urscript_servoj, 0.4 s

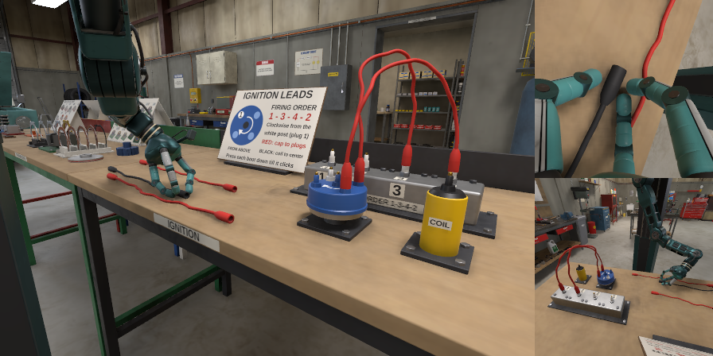R joints -88 22 58 -44 -94 -129, 192 303 20, 14 -60 -79, -91 -39 14, 24, tips 0 -37 152, 11 6 152, -11 6 152. Torso joints 819. Base. Camera 103 -427 234, 42 87 -25, 90 -43 0
servoj([-1.5339, 0.3896, 1.0126, -0.7741, -1.6357, -2.2523])
rq_move(213)
set_thumb([0.000, -0.037, 0.152])
set_index([0.011, 0.006, 0.152])
set_middle([-0.011, 0.006, 0.152])
set_torso([0.819])
set_base([0.000, 0.000, 0.0000])

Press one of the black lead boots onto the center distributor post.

servoj([-1.5330, 0.3926, 0.9998, -0.7736, -1.6257, -2.2450])
rq_move(218)
set_thumb([0.000, -0.034, 0.152])
set_index([0.009, 0.005, 0.152])
set_middle([-0.009, 0.005, 0.152])
set_base([0.000, 0.000, -0.0002])
